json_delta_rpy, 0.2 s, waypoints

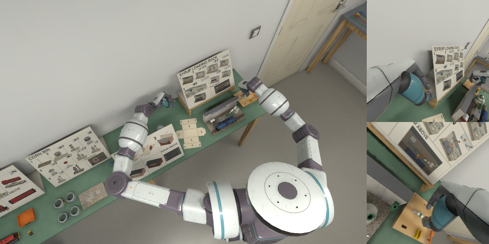R 846 -198 944, -5 -31 -95, 92 36 -16, 12, tips 21 35 153, 23 81 155, 8 54 93. L 720 358 1120, 0 -71 -71, -100 0 0, 0, tips 22 -44 153, 24 -72 155, 9 -55 93. Base. Camera -37 319 2392, 43 -1 -90, -10 -99 -4

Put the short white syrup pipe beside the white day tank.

{"right": {"position": {"x": -1.4, "y": -0.3, "z": -14.0}, "grip": 0.11, "thumb": {"thumb_x": 0.1, "thumb_y": 0.4, "thumb_z": 0.8}, "index": {"index_x": -1.0, "index_y": 0.8, "index_z": 0.1}, "middle": {"middle_x": 0.0, "middle_y": -0.1, "middle_z": 0.0}}, "left": {"position": {"x": 0.0, "y": -0.2, "z": -0.2}, "thumb": {"thumb_x": -0.1, "thumb_y": 0.0, "thumb_z": 0.0}, "index": {"index_x": 0.0, "index_y": 0.1, "index_z": 0.0}, "middle": {"middle_x": 0.0, "middle_y": 0.0, "middle_z": 0.1}}, "base": {"forward": 0.1, "left": 0.1, "turn_left": 0.0}}
